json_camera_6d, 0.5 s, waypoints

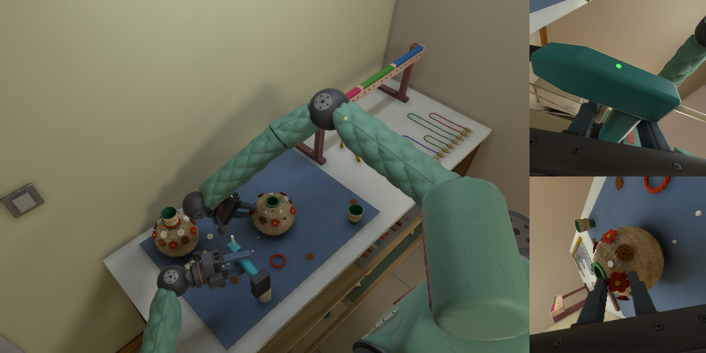R -51 119 1414, 78 14 61, -50 73 47, 30. L -49 237 1153, 96 -23 15, -9 -76 -64, 49. Base. Camera 2083, -4 -66 -75
{"right": {"position": [-0.051, 0.119, 1.414], "rotation": [0.384, 0.669, -0.637, -0.496, 0.731, 0.469], "gripper": 0.030}, "left": {"position": [-0.049, 0.237, 1.153], "rotation": [-0.264, -0.605, 0.751, -0.086, -0.761, -0.643], "gripper": 0.049}, "base": [0.000, 0.000, 0.000]}

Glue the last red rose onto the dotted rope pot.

{"right": {"position": [-0.066, 0.129, 1.437], "rotation": [0.354, 0.692, -0.629, -0.460, 0.715, 0.527], "gripper": 0.029}, "left": {"position": [-0.047, 0.236, 1.154], "rotation": [-0.261, -0.603, 0.753, -0.086, -0.763, -0.641], "gripper": 0.048}, "base": [0.000, 0.000, 0.000]}
